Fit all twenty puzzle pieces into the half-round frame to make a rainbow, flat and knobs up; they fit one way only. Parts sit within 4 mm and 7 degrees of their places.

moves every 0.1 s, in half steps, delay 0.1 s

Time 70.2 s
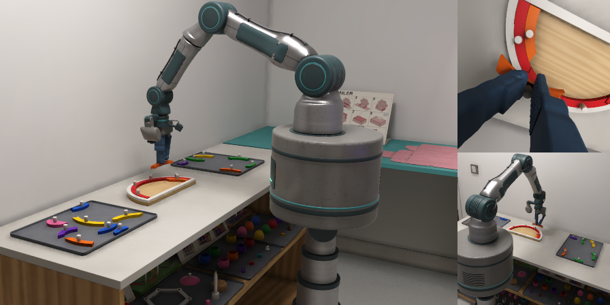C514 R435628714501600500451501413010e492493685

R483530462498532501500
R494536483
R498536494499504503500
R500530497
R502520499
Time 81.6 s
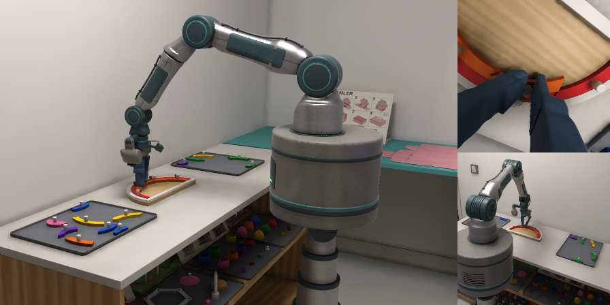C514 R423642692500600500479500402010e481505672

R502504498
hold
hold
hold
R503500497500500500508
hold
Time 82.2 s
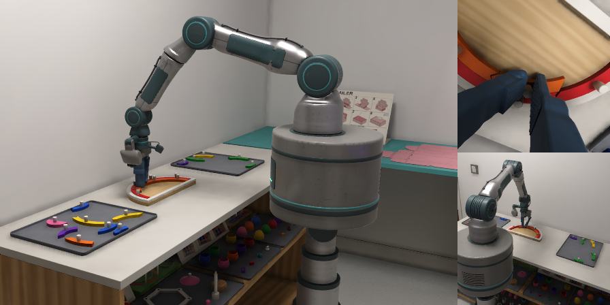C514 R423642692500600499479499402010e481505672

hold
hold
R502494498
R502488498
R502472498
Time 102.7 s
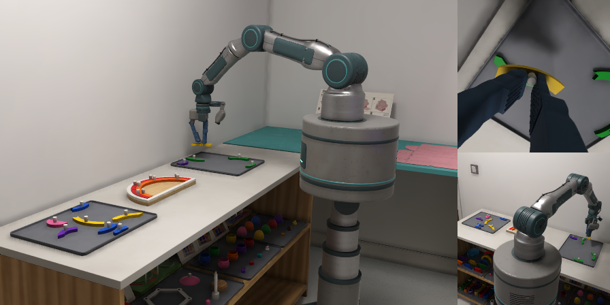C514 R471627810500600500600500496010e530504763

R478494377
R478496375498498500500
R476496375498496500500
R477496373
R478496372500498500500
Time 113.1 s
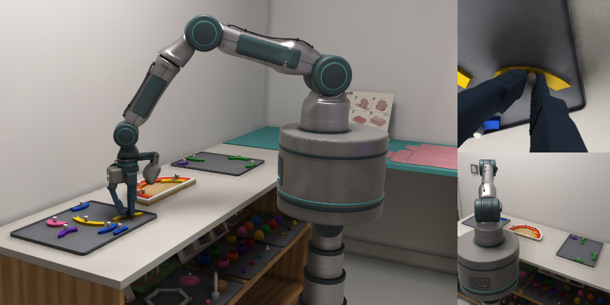C514 R426645623500600500588500547011e484505633

R504482502
R502466501
R502452501
R502454501
R502466501
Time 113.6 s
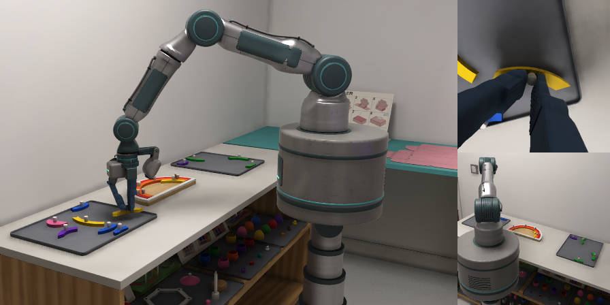C514 R426637623500600500588500547010e486499633

R502480501
hold
hold
hold
R503486506
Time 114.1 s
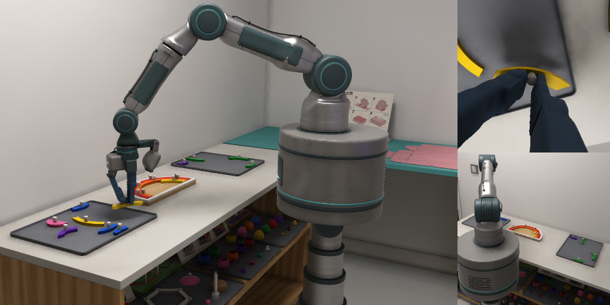C514 R426635623500600500588500547010e486497634

R503472515500498500500
R505464541500494500500
R508468566500492500500
R508474592500490500500
R510482606500486500500
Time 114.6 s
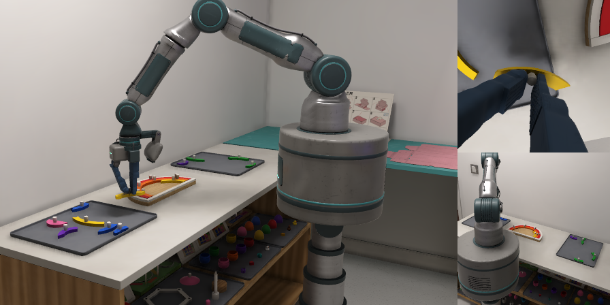C514 R427628636500600500585500552010e488491641

R512488615500484500500
R512494620500484500500
R512496623500484500500
R511498623500484500500
R511498621502482501500
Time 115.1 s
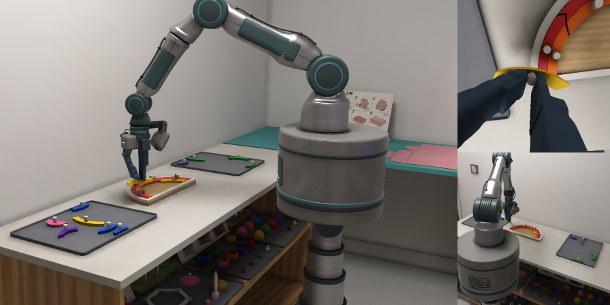C514 R430627671500600499576501565010e490489661

R511498621502482501500
R512498618503484500500
R513500613501486499500
R510504596500488500500
R507510578501490501500
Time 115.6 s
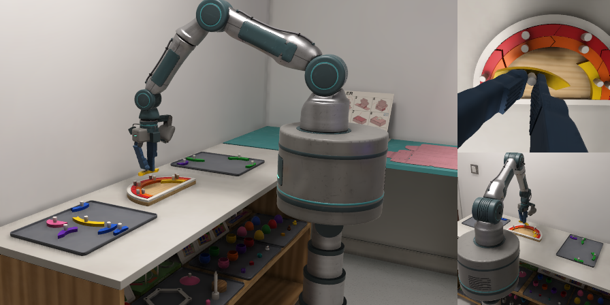C514 R432628698500600499567501575010e492492678

R506518551503492500500
R504526526
R504526507
R502520499
R503510497
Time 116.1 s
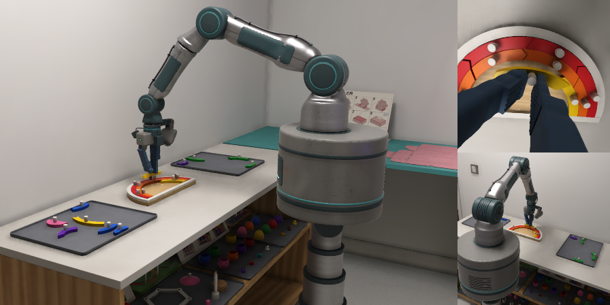C514 R433634705501600500564500577010e491498683

hold
R502496499
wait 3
R500496497
R499496496
hold
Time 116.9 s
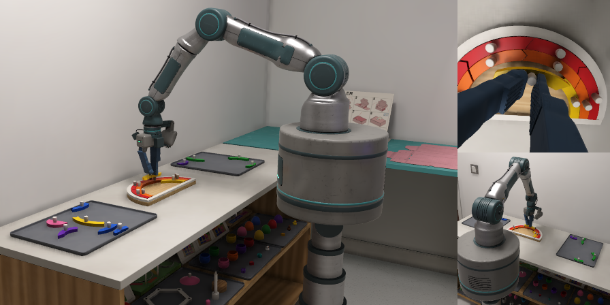C514 R432634705500600500564500577010e491498683

R502498496
hold
hold
R503500497
R503504497500498500500
R503510497
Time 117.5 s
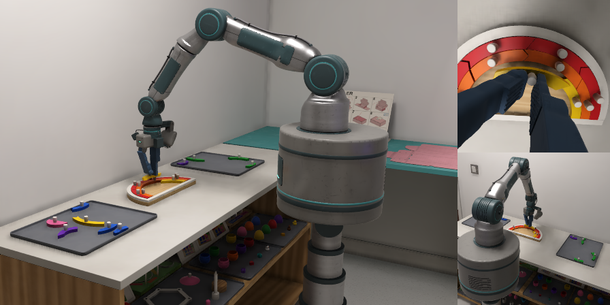C514 R433635705500600500563500577010e491499683

R502514499
R503516497
R503514497
R502512499
R502510499
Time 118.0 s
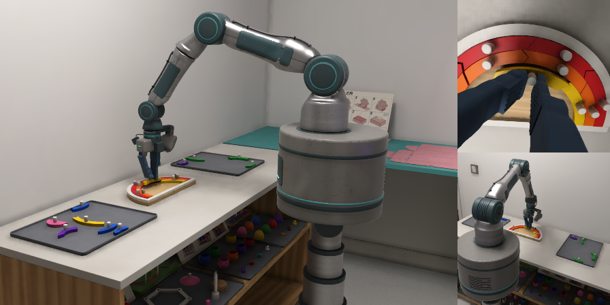C514 R433640705500600500563500577010e490502683

R503508500501504502500
R503506503501508502500
R503506503
R501504502
R500502500500502500500
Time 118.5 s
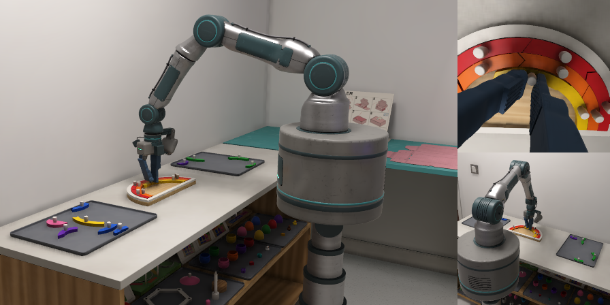C514 R433642705500600500566500575010e489504684

R502502499
R501502499
hold
hold
R501500499499500501507
hold
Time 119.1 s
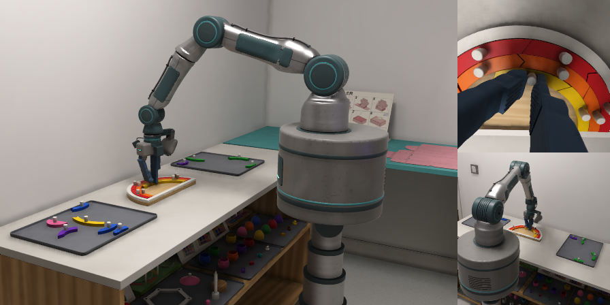C514 R433642705500600500567500574010e489504684

hold
hold
hold
R501494499
R504482499
R503462497
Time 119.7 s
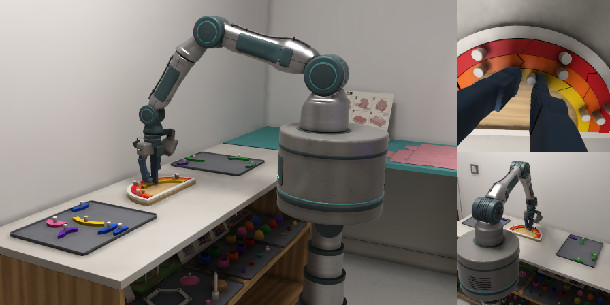C514 R433641705500600500567500574017e489503684

R500444492500502500500
R489442461500510500500
R477450429501520499500
R466470400501528499500
R461486388500532500500
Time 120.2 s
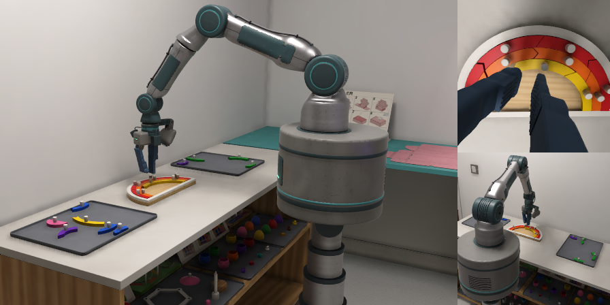C514 R429630696500600500574500567017e490495675

R460496381500532500500
R460498381500534500500
R459498381500534500500
R460496382497534501500
R461498382497534501500
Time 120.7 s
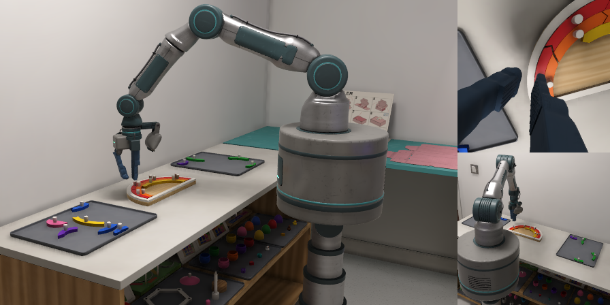C514 R418629665500600501591499542017e485498656

R460498381499534502500
R459498382500534500500
R461496383500534500500
R461500385498534502500
R462502389498532502500
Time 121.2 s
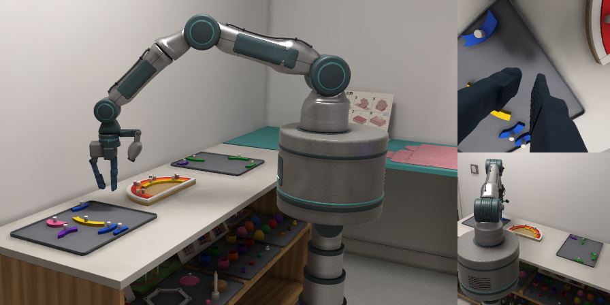C514 R406629630500600501600500509017e482508638

R465504397498528502500
R469510405500526502500
R479520426500518502500
R489528449498510500500
R495526472
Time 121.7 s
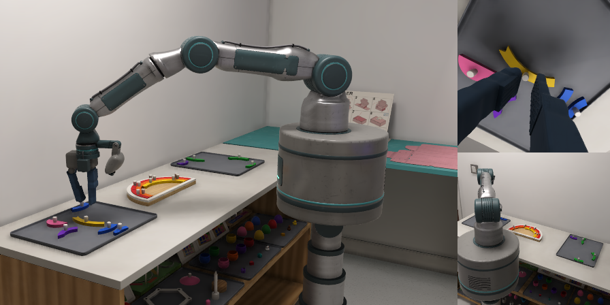C514 R398634608501600501599500489017e481525626

R498518484498502502500
R501508494
hold
hold
hold
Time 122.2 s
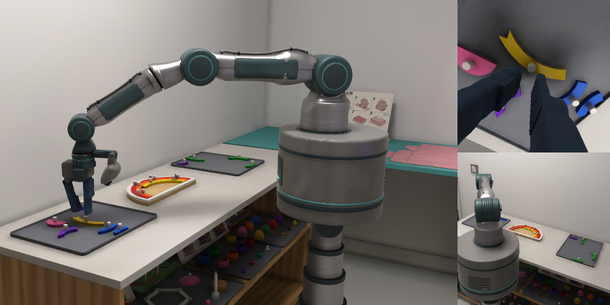C514 R398637605500600500599500488017e481529625

hold
R504496502
R505496509
R505498524
R505506530
R507518525
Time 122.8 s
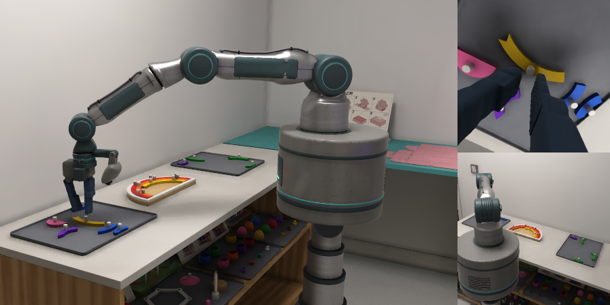C514 R398638609500600500599500488017e480527627

R506524515500502500500
R503528508
R502522502
R504516501
R502508502
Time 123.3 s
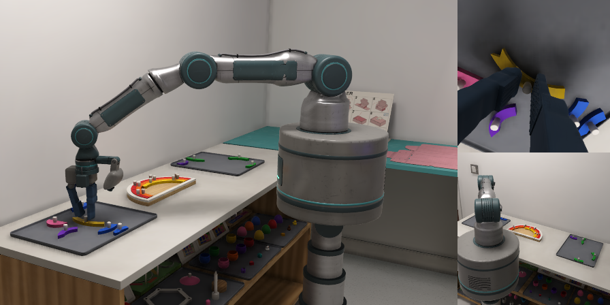C514 R399644611500600500599500487017e480533628

hold
hold
hold
R504500501500500500492
hold
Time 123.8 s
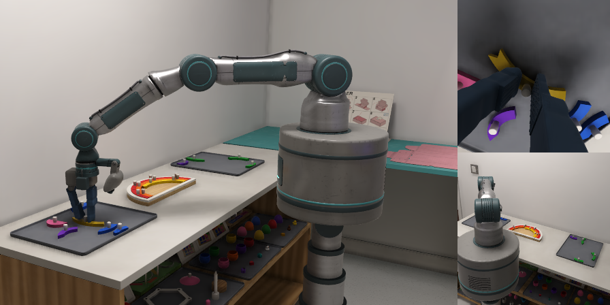C514 R398645611500600500599500487016e480533628

hold
R504500501500500500497
hold
hold
R504492501
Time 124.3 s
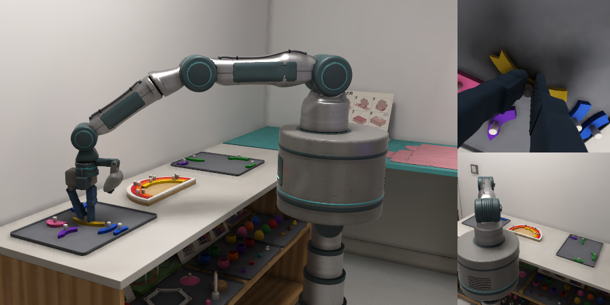C514 R398645611500600500599500487010e480534628

R504482501
R504466501
R502452502
R502452502
R502464502
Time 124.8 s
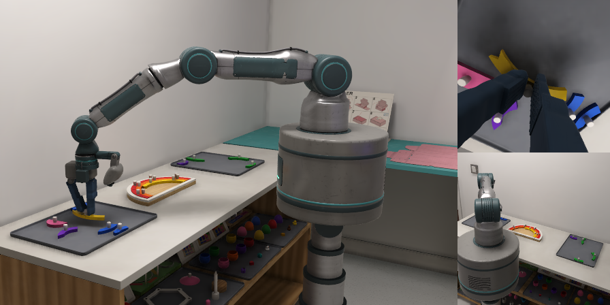C514 R398637611500600500599500487010e480526628

R504480501
R502490502
hold
hold
hold
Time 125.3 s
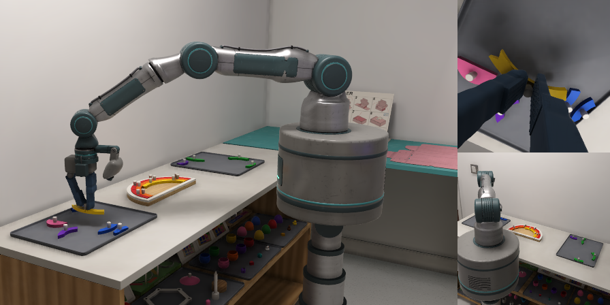C514 R398635611500600500599500487010e480524628

hold
hold
R505496505
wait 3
R507484507
R510472517500504500500
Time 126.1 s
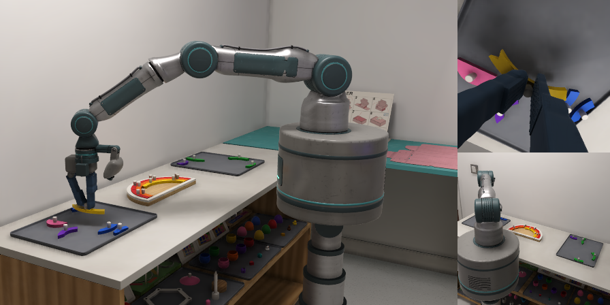C514 R399635611500600500599500487010e481523628

R521462540500510500500
R533466564500518500500
R542472586500524500500
R550482600500528500500
R554490610500530498500
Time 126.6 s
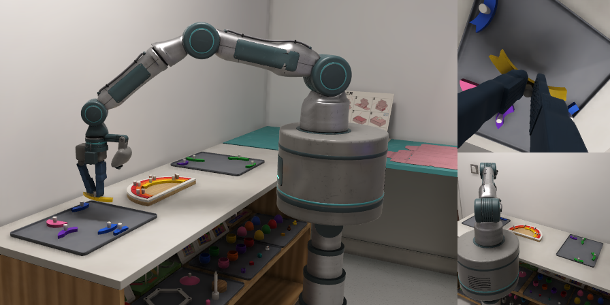C514 R406627626500600500596500473010e483505638

R558494614499530498500
R557496615500530500500
R556496615502532499500
R557496614502532499500
R556498613502530499500
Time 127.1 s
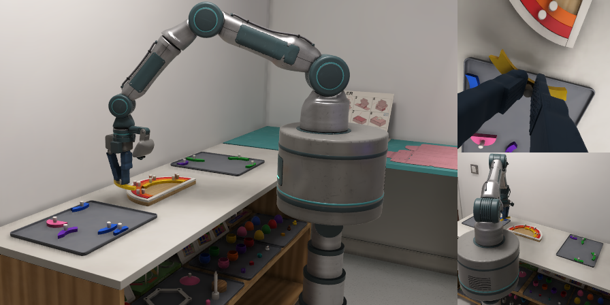C514 R420627656500600500585500447010e487493655

R552500604502528499500
R545506591502526499500
R535518567502520499500
R523530544500512500500
R514538520500506500500
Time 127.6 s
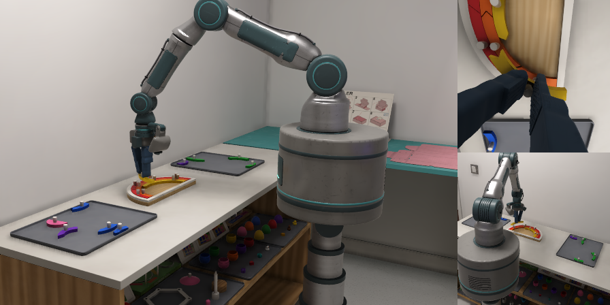C514 R431630680500600500571500430010e490492668

R506538506
R501530499
R501522499
R501510499
hold
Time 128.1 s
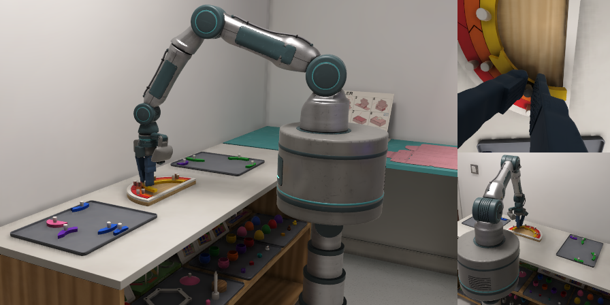C514 R432638681500600500570500428010e487497669

hold
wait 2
R500496497
hold
R500498497
hold
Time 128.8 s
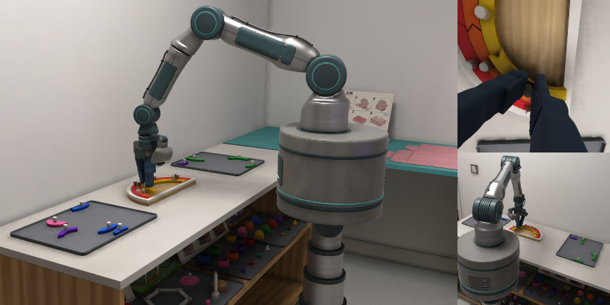C514 R432638681500600500570500428010e487497669

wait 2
R501498499
R499498499
R499504499
R500508497
R501510499
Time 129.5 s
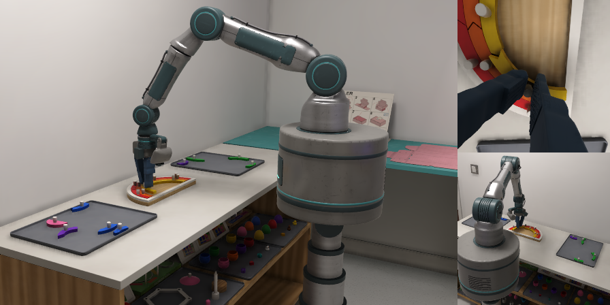C514 R432640681500600500570500428010e487499669

R500506497
R501506499
R501504499
R501504499
R501504499
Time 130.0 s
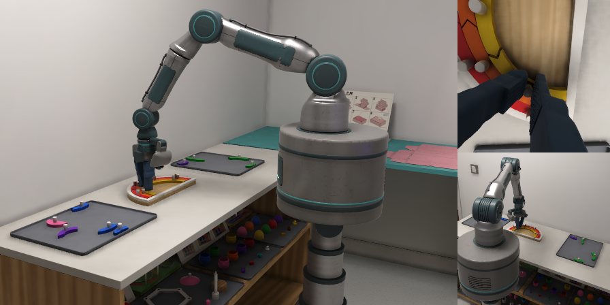C514 R431642681500600500570500428010e486500669

R501502499
hold
hold
R503500500500500500508
hold
hold
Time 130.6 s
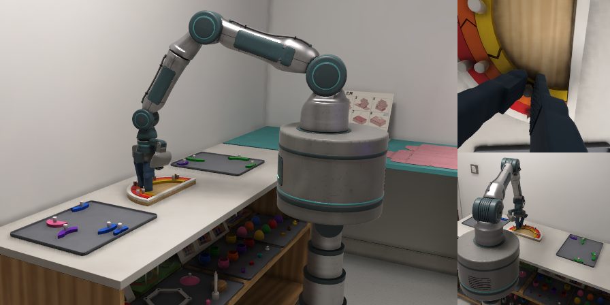C514 R431642681500600499570499428012e486501669

hold
R501496499
R503488497
R504470499
R506446503
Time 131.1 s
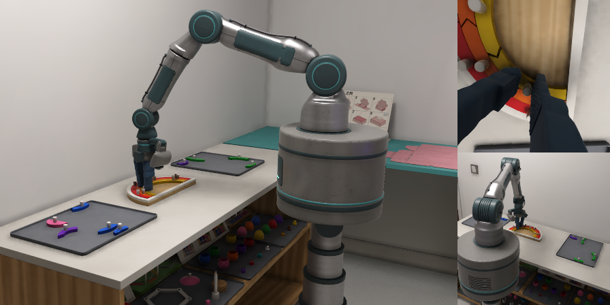C514 R431640680500600499570500428018e487499669

R517440522500496500500
R536446555500492500500
R557464585500490500500
R566482603500488500500
R570494607501488499500
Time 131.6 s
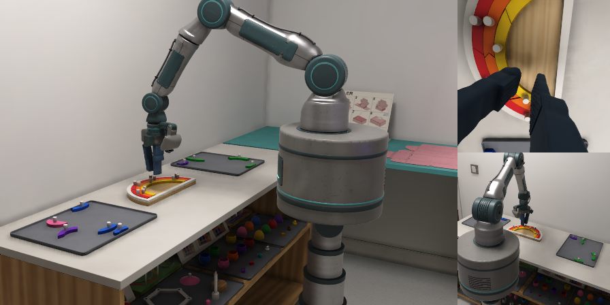C514 R443629699500600499576500435018e495487679

R570498609501488499500
R572498609500486500500
R574498610500486500500
R571496609502488499500
R570496607502488499500
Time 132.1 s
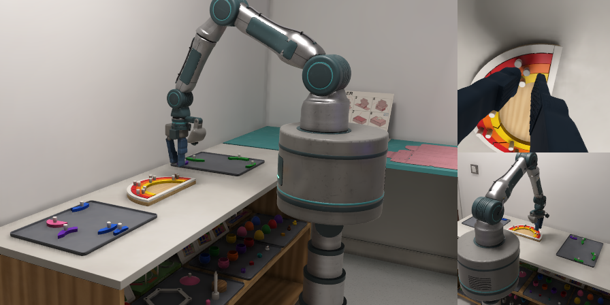C514 R460629726500600499582500443018e505486697

R570498607502486499500
R572498609503486501500
R572496608503488501500
R572496608502488499500
R569498608502486499500
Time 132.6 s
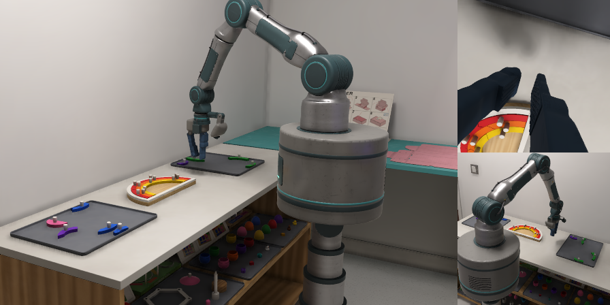C514 R479629755500600499588500453018e518488715

R569500606502486499500
R568500602502488499500
R565500598502488499500
R556506585502490499500
R544512566502492499500
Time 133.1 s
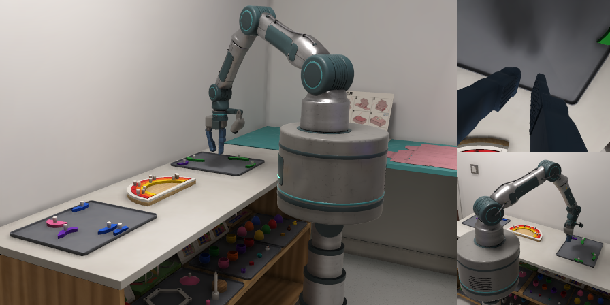C514 R495630782500600499593500464018e530495728

R528516540
R513518517
R503514503
R501508497
hold
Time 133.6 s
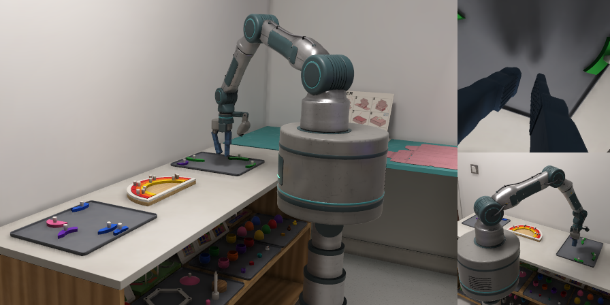C514 R499635787500600500594499466018e532500732

hold
hold
B499496500
B495486500
B490471500
B485458500
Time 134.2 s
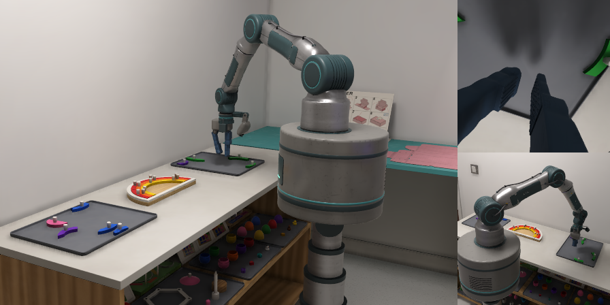C514 R500634790501600500594499466018e534501737

B483449500
B482446500
B483449500
B485457500
B489469500
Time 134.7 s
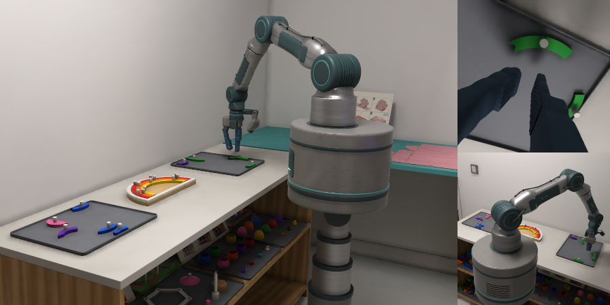C514 R513635816500600500594500465018e546500762

B494484500
hold
hold
hold
hold
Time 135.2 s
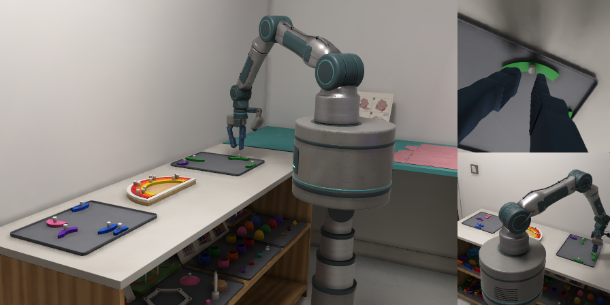C514 R515634821501600500594500466018e548500765

hold
hold
hold
R502508495
R504522492
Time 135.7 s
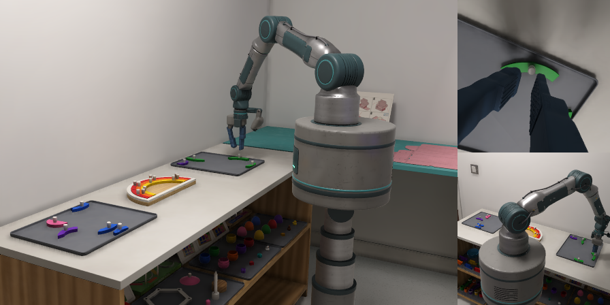C514 R515635821500600500594500466018e548501766

R502530493
R500530496
R503528497
R504522499
R503516497
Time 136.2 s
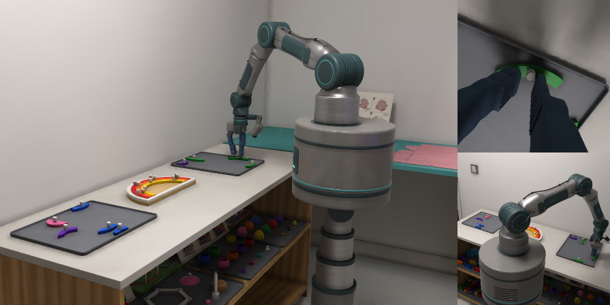C514 R516644821501600500594499466018e547507767

R501510497
hold
hold
R501502497501500502491
hold
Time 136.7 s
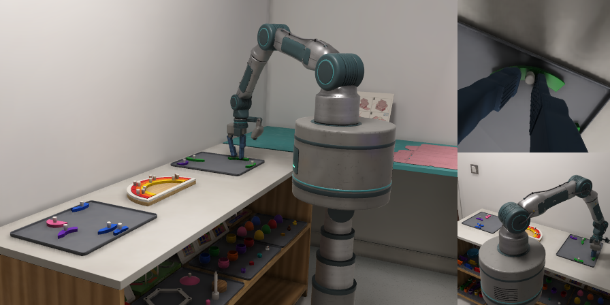C514 R515645821500600500594500465017e546508768

hold
hold
R501500497
R501490497500500500497
R501476497
R501458497
